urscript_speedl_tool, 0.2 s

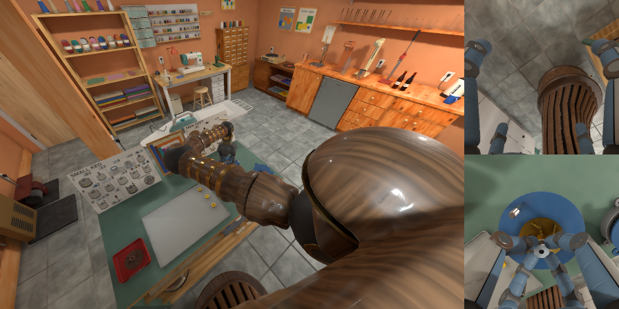R -31 815 723, 0 100 0, 75 0 -66, 21, tips 0 -20 178, 20 0 178, 0 20 178, -21 0 178. L -463 925 -400, 0 100 0, -76 0 65, 195, tips 0 110 179, 110 0 179, 0 -110 179, -110 0 179. Base. Head -36 46. Camera 1791, 0 72 70, 100 0 0

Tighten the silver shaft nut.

speedl(in_tool([0.000, 0.000, 0.000, 0.00, 0.00, 1.80]), a=5) # right
rq_move(247) # right
set_thumb([0.000, 0.000, 0.000]) # right
set_index([0.004, -0.001, 0.005]) # right
set_middle([0.000, 0.000, 0.000]) # right
set_ring([0.000, 0.000, 0.000]) # right
speedl(in_tool([0.000, 0.000, 0.000, 0.00, 0.00, 0.00]), a=5) # left
rq_move(0) # left
set_thumb([0.000, 0.000, 0.000]) # left
set_index([0.000, 0.000, 0.000]) # left
set_middle([0.000, 0.000, 0.000]) # left
set_ring([0.000, 0.000, 0.000]) # left
set_base([0.000, 0.000, 0.00])
set_head([0.00, 0.00])
